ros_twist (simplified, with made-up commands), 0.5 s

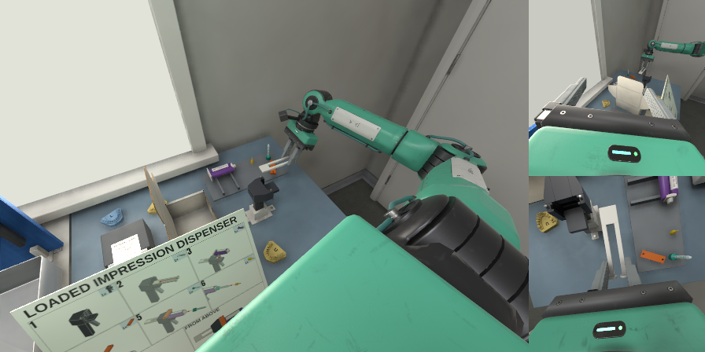R 523 -502 145, 9 40 -91, 97 -23 0, 29. L 554 200 434, 33 -93 -17, -94 -30 -17, 110. Base. Head -40 47. Camera 116 -53 697, 52 -44 -73, -64 -77 0

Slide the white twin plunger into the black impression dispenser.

right_twist: {linear: {x: -0.110, y: 0.032, z: 0.004}, angular: {x: 0.01, y: 0.01, z: 0.06}}
right_gripper: {position: 0.027}
left_twist: {linear: {x: 0.000, y: 0.001, z: 0.000}, angular: {x: 0.00, y: 0.00, z: 0.00}}
left_gripper: {position: 0.110}
cmd_vel: {linear: {x: 0.000, y: 0.000}, angular: {z: 0.000}}
head: {pan: 0.00, tilt: 0.00}
